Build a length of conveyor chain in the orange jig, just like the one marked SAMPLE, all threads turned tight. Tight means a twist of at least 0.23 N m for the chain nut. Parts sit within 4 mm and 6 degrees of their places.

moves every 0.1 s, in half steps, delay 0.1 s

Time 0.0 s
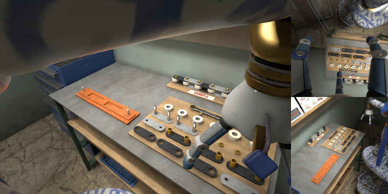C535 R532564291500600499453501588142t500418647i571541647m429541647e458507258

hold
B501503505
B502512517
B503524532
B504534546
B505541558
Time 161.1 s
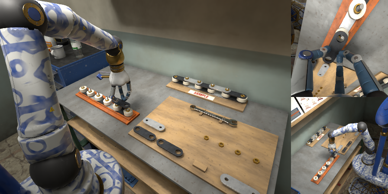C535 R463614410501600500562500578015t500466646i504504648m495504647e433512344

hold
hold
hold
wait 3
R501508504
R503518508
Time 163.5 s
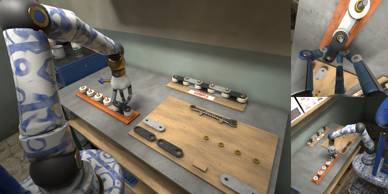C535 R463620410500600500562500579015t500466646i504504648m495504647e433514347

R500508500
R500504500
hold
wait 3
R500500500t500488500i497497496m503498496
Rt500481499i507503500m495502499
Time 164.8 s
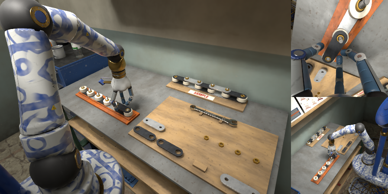C535 R463621411500600500562500579032t500451646i510505647m490506646e433515348

Rt500504500
Rt500502500
hold
hold
R503480495
R510462488
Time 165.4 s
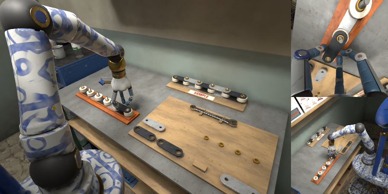C535 R464619410500600500562500579028t500457647i510506646m490506646e433514347

R529458467
R550462447
R563474432
R566488424
R568496421498502500500
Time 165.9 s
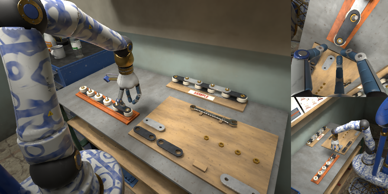C535 R477611396500600501562499579028t500457647i510506646m490506646e439509334

R570498421
R572500423
R570500423e511496484
R570504423498502498500e510498490
R570508423e514502498
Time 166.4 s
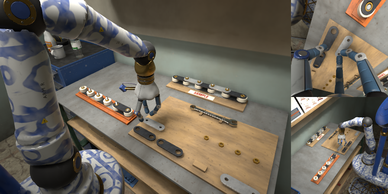C535 R497611374500600500563500578028t500457647i510506646m490506646e443508328

R570514423e516504507
R566520426e520506519
R556530437500502498500
R543538454
R526536473
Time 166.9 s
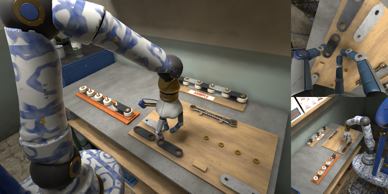C535 R513618356500600500563500577028t500457647i510506646m490506646e450510333

R512528488
R503516495
hold
hold
hold
hold
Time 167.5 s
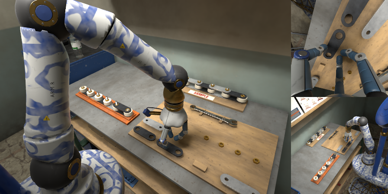C535 R515622355500600500564500577028t500457647i510506646m490506646e452511336

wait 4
R500512500
R500526498
R500526498
R500518500
hold
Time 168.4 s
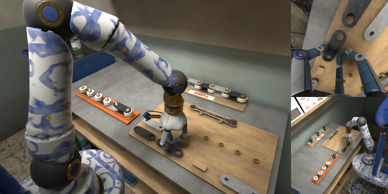C535 R515627355500600500563500577028t500457647i510506646m490506646e454512339

hold
hold
Rt500505500i496498500m504498500
hold
Rt500505500i496498500m504498500
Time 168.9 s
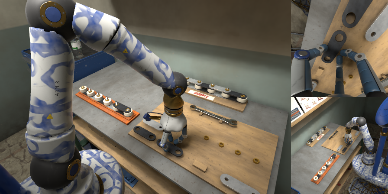C535 R515627355500600500563500577023t500459647i508504647m492505647e454513339

Rt500505500i496498500m504497500
Rt500505500i496498500m504498500
Rt500505500
Rt500501500i497499499m503499499
Rt500507498i489495493m511494493
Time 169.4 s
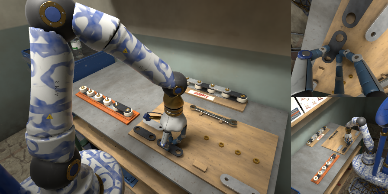C535 R515627355500600500563500577017t500464647i507503648m493503648e454513339

Rt500517494i477488483m523488483
Rt500527489i468483470m532482470
R500500500t500530487i466482467m534481467
R500488500
R498472500i467482468
R493452507
